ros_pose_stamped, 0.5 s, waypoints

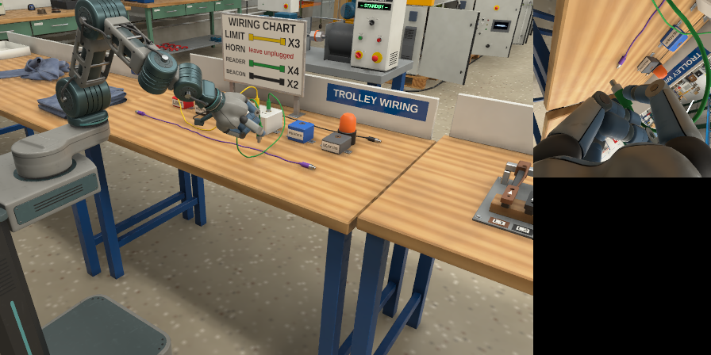R 455 -429 1022, 72 -27 -64, 60 -23 77, 0, tips 0 22 127, 14 0 157, 0 -18 95, -14 0 157. Base. Camera -477 -1098 1468, 73 50 -46, 57 -82 0
pose: {position: {x: 0.4550, y: -0.4294, z: 1.0216}, orientation: {x: 0.747, y: 0.513, z: 0.243, w: 0.346}}
gripper: {position: 0.0000}
thumb: {thumb_x: 0.0000, thumb_y: 0.0224, thumb_z: 0.1275}
index: {index_x: 0.0145, index_y: 0.0000, index_z: 0.1568}
middle: {middle_x: 0.0000, middle_y: -0.0179, middle_z: 0.0952}
ring: {ring_x: -0.0145, ring_y: 0.0000, ring_z: 0.1571}
base: {forward: 0.0000, left: 0.0000, turn_left: 0.000}

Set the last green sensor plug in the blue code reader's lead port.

pose: {position: {x: 0.5879, y: -0.4111, z: 1.0416}, orientation: {x: 0.740, y: 0.522, z: 0.246, w: 0.345}}
thumb: {thumb_x: 0.0000, thumb_y: 0.0285, thumb_z: 0.1203}
index: {index_x: -0.0054, index_y: 0.0000, index_z: 0.1448}
middle: {middle_x: 0.0000, middle_y: -0.0235, middle_z: 0.0971}
ring: {ring_x: 0.0054, ring_y: 0.0000, ring_z: 0.1451}
